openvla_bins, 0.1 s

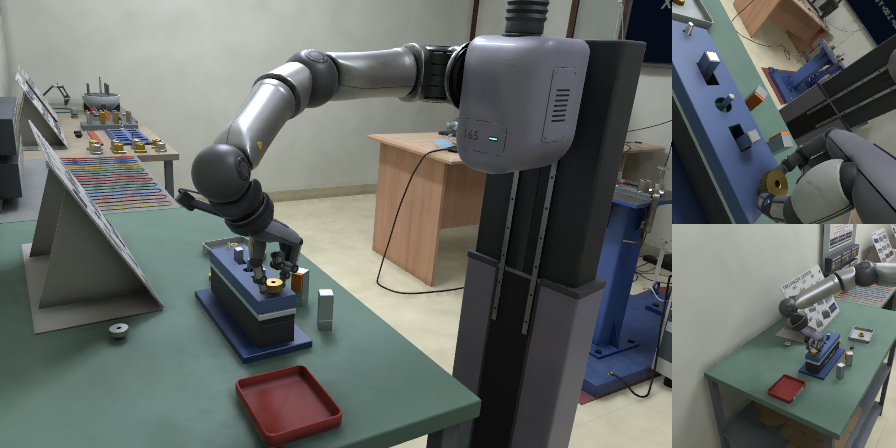R -91 85 785, -5 95 30, 68 -18 71, 11, tips 12 23 104, 13 56 105, 5 37 54, -8 34 48. Base. Camera 436, 5 -95 -31

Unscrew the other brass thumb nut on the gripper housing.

127 128 128 131 90 116 0 128 128 128 128 128 128 128 128 128 128 128 128 128 128 128
